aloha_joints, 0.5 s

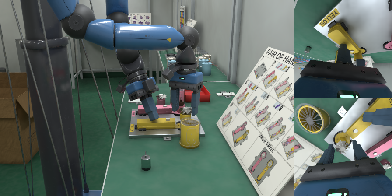R joints -37 18 68 0 -86 -50, 446 59 876, 0 0 -100, -100 5 0, 58. L joints -48 -14 95 -20 -57 42, 362 1 854, 50 -12 -86, 23 97 0, 0. Torso joints 829. Base. Camera 796 -737 1201, -50 81 -31, 85 52 -2
[-0.832, -0.246, 1.660, -0.351, -0.986, 0.730, 0.00, -0.640, 0.307, 1.192, 0.002, -1.504, -0.878, 0.62, 0.829, 0.000, 0.000, 0.000]

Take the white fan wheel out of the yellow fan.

[-0.824, -0.239, 1.632, -0.341, -0.973, 0.723, 0.00, -0.636, 0.307, 1.192, 0.002, -1.503, -0.882, 0.32, 0.828, 0.000, 0.000, 0.000]
